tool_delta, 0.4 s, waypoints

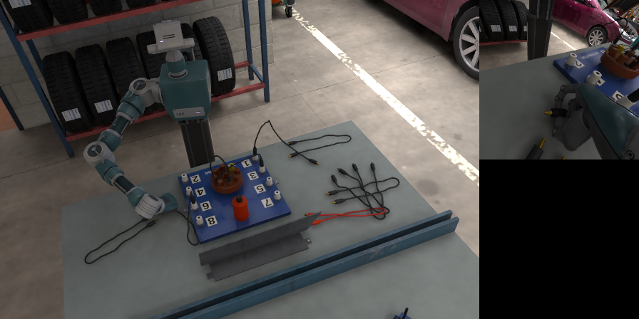R -435 1305 1131, -27 94 22, 64 0 77, 0, tips 16 36 105, 27 59 106, 6 43 68, -10 40 62, -21 39 56. Base. Camera 1283, -6 68 73, 100 9 0

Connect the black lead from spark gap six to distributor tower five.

R514500460t503514492i495487492m500500496r500500497l500500497 B500500500
